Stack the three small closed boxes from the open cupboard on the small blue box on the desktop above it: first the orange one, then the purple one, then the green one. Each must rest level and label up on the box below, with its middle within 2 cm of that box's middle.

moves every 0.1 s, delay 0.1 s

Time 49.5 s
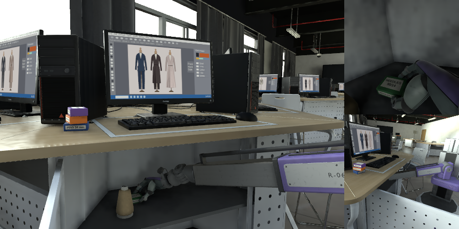C506 R464619516434570474454489588047t515515622i524577623m506576623r492530574l484531564e528582488

R501492500m500491498r500499496l501499496
R506486501504500502500r500499496l501500496
R513482501509500504500
R514485500509500505500r500499496
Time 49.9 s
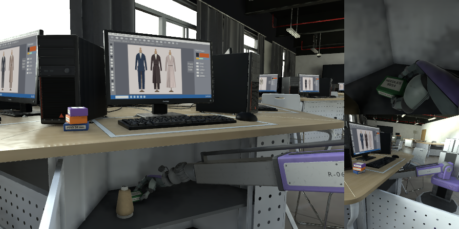C506 R466615517432570478454484587046t515514622i523577623m506576623r492529569l484530559e531580487

R508491500505500503500r500499496l500500499
hold
Rt500515498r500500496l499501499
hold
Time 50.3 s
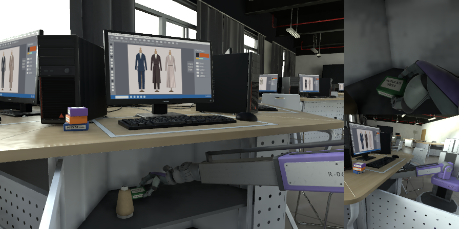C506 R468613517430569481455479587046t515514622i523577623m506576623r492528567l484530558e533580486

hold
R501499498
R509496491501500501500
R519492481501501503500
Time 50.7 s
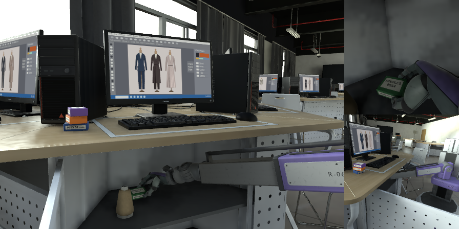C506 R468613516430569481455479587047t514514622i523576623m506575623r492528565l483531557e533580486

R530489470500501504500
R535487461500501504500
R535486453499500503500
R530486449
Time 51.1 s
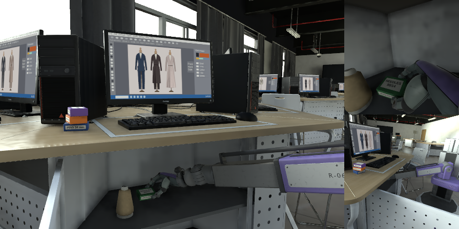C506 R482607501426565482458476587047t514514622i523576623m506575623r492528565l483531557e548577469

R522486446498499500500
R514486444497499499500
R507484442497499497500
R501483442497498496500
